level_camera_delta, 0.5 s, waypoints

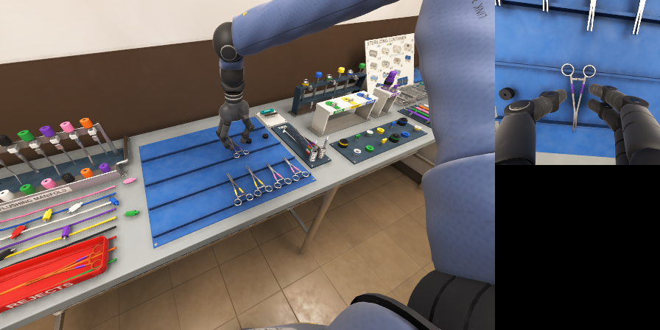R -47 488 632, 0 100 0, -88 0 -48, 37, tips 0 -31 177, 15 29 178, -15 29 178. Base. Head -14 44. Camera 537, 0 70 71, 100 0 0

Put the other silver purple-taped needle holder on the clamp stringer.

R501526499501500500501t500499500i500501500m500500500 B500500500 E501500
